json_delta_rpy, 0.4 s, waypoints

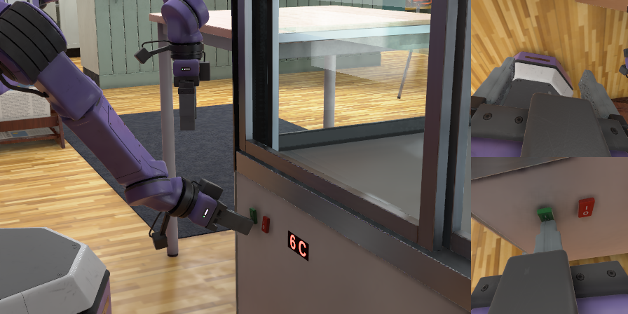R 560 -227 405, 79 34 -50, 39 -92 0, 0. L 456 -33 564, 0 0 -100, 0 -100 0, 94. Camera 524 -1459 870, 2 96 -26, 100 -2 -1

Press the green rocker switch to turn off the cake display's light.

{"right": {"position": {"x": -3.2, "y": -0.4, "z": 1.8}, "rotation": {"roll": 0.0, "pitch": -0.2, "yaw": 0.1}}, "left": {"position": {"x": 1.5, "y": 1.7, "z": -0.9}, "rotation": {"roll": 0.0, "pitch": 0.1, "yaw": 0.1}}}
